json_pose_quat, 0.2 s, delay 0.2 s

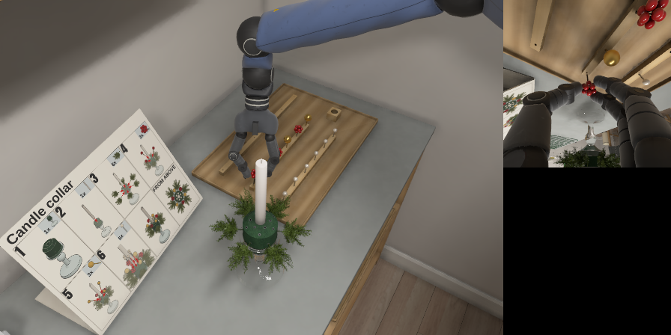R 819 -406 73, -18 33 -93, -87 -50 -1, 16, tips 0 -20 176, 15 20 178, -15 17 177. Base. Camera 400 226 898, 38 -57 -73, -83 -56 0
{"arm": {"position": [0.819, -0.406, 0.073], "rotation": [0.100, -0.851, 0.490, 0.163], "gripper": 0.016, "thumb": [0.000, -0.020, 0.176], "index": [0.015, 0.020, 0.178], "middle": [-0.015, 0.017, 0.177]}, "base": [0.000, 0.000, 0.000]}

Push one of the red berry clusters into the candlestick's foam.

{"arm": {"position": [0.819, -0.406, 0.096], "rotation": [0.100, -0.851, 0.489, 0.164], "gripper": 0.000, "thumb": [0.000, -0.016, 0.175], "index": [0.015, 0.015, 0.177], "middle": [-0.015, 0.016, 0.177]}}
